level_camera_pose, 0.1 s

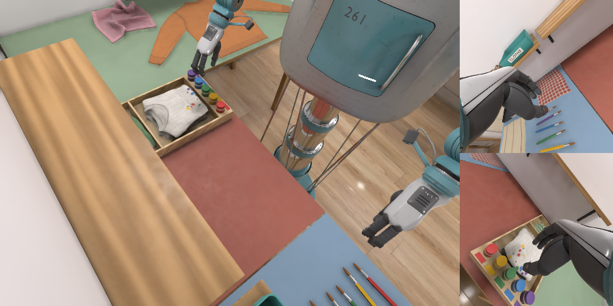R 0 665 731, -1 100 -1, -61 -1 -79, 47, tips 15 16 125, 21 78 126, 4 78 125. L 357 532 168, -5 100 -6, 69 8 72, 28, tips 15 -25 124, 21 -68 125, 4 -69 125. Base. Camera 866, 10 85 52, 99 -11 0
R500666433499600499439499421047t500500500i500500500m500500500 L589633292495600494569508572028t500500500i500500500m500500500 B500500500

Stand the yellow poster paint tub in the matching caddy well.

R496659436500600499438499422047i500499500 Lm500499500
